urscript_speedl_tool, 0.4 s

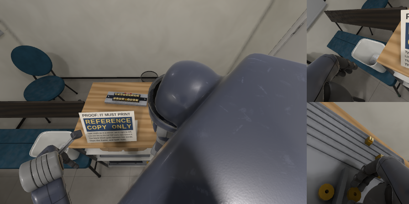R 216 737 499, 0 100 0, 6 0 100, 21, tips 15 28 125, 24 63 126, 6 64 125, -10 41 58, -21 40 53. L -353 541 108, 0 100 0, 88 0 -47, 96, tips 15 12 123, 21 -106 124, 4 -106 125, -13 -107 122, -28 -104 102. Base. Head -62 54. Camera 771, 0 81 59, 100 0 0

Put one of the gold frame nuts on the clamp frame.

speedl(in_tool([0.062, 0.012, -0.075, 0.00, 0.00, 0.01]), a=5) # right
rq_move(240) # right
set_thumb([0.000, 0.000, 0.000]) # right
set_index([0.000, 0.000, 0.000]) # right
set_middle([0.000, 0.000, 0.000]) # right
set_ring([-0.002, 0.002, -0.002]) # right
set_little([0.000, 0.000, 0.000]) # right
speedl(in_tool([0.000, 0.000, 0.000, 0.00, 0.00, 0.00]), a=5) # left
rq_move(0) # left
set_thumb([0.000, 0.000, 0.000]) # left
set_index([0.000, 0.000, 0.000]) # left
set_middle([0.000, 0.000, 0.000]) # left
set_ring([0.000, 0.000, 0.000]) # left
set_little([0.000, 0.000, 0.000]) # left
set_base([0.000, 0.000, 0.000])
set_head([0.00, 0.00])
